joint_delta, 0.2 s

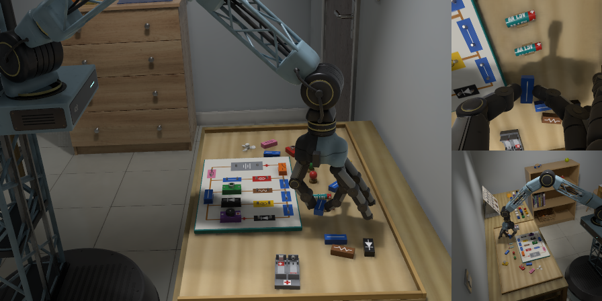R joints 32 55 11 78 -12 48 2, 781 -354 71, 0 -1 -100, 94 -35 1, 15, tips 0 -20 175, 30 109 170, 0 19 178, -30 109 169. Torso joints 488. Base. Camera 578 -1379 708, -1 90 -43, 100 -2 -6

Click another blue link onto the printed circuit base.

R517459525593473457418485t500511496i500496502m500482493r500492505 B500500500
